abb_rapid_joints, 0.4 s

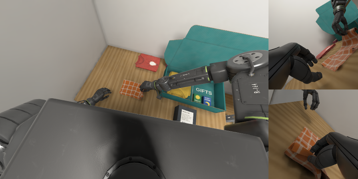R joints 83 25 -137 103 -6 -6 79, 384 -11 869, 2 10 -99, 15 98 11, 0, tips 13 36 102, 17 49 105, 3 48 104, -11 44 103, -23 46 92. L joints -44 41 -4 107 -10 26 37, 309 239 873, 54 -40 -74, -65 37 -67, 23, tips 13 -21 105, 18 -57 106, 3 -57 105, -11 -58 102, -24 -59 92. Torso joints 844. Base. Camera 111 12 1491, 40 7 -91, 18 -98 0
T_ROB_R: MoveAbsJ [83.3,25.4,-136.5,103.2,-5.8,-6.3,79.1], vmax, fine, tool0;
T_ROB_R: g_MoveTo 0.0;
T_ROB_R: Set_thumb [13.5,36.4,102.3];
T_ROB_R: Set_index [17.4,49.0,105.0];
T_ROB_R: Set_middle [2.7,48.0,104.1];
T_ROB_R: Set_ring [-10.8,44.3,102.6];
T_ROB_R: Set_little [-22.9,45.7,91.6];
T_ROB_L: MoveAbsJ [-43.6,41.3,-4.5,107.2,-9.5,25.9,36.6], vmax, fine, tool0;
T_ROB_L: g_MoveTo 23.3;
T_ROB_L: Set_thumb [12.9,-21.1,104.8];
T_ROB_L: Set_index [17.8,-56.9,105.8];
T_ROB_L: Set_middle [3.3,-57.2,105.3];
T_ROB_L: Set_ring [-10.7,-57.6,102.0];
T_ROB_L: Set_little [-23.6,-59.0,91.9];
Set_torso [844.1];
Set_base [0.0,0.0,0.0];

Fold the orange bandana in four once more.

T_ROB_R: MoveAbsJ [86.3,21.4,-138.5,103.5,-2.8,-7.7,80.7], vmax, fine, tool0;
T_ROB_R: Set_thumb [15.5,52.5,94.2];
T_ROB_R: Set_index [17.0,37.1,100.5];
T_ROB_R: Set_middle [3.2,43.2,102.0];
T_ROB_R: Set_ring [-10.8,44.1,102.5];
T_ROB_R: Set_little [-22.9,45.6,91.6];
T_ROB_L: MoveAbsJ [-43.6,41.3,-4.5,107.2,-9.5,26.0,36.6], vmax, fine, tool0;
T_ROB_L: Set_thumb [12.5,-20.9,104.6];
T_ROB_L: Set_middle [3.3,-57.3,105.3];
T_ROB_L: Set_ring [-10.6,-57.6,101.9];
T_ROB_L: Set_little [-23.4,-58.4,91.8];
Set_base [0.1,0.1,0.0];
